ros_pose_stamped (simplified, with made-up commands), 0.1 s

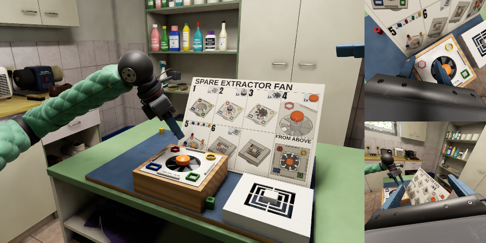R 691 -211 1266, 35 93 -7, 88 -30 37, 110. L 636 176 1019, 40 -28 -87, -58 -82 0, 49. Camera 134 -225 1263, 76 57 -32, 60 -80 -2
right_pose: {position: {x: 0.6915, y: -0.2108, z: 1.2655}, orientation: {x: -0.512, y: -0.523, z: -0.624, w: 0.274}}
right_gripper: {position: 0.1100}
left_pose: {position: {x: 0.6355, y: 0.1760, z: 1.0192}, orientation: {x: 0.922, y: -0.294, z: 0.240, w: 0.076}}
left_gripper: {position: 0.0493}

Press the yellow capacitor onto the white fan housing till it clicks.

right_pose: {position: {x: 0.6918, y: -0.2104, z: 1.2654}, orientation: {x: -0.512, y: -0.523, z: -0.624, w: 0.274}}
left_pose: {position: {x: 0.6689, y: 0.2161, z: 1.0199}, orientation: {x: 0.931, y: -0.261, z: 0.247, w: 0.068}}
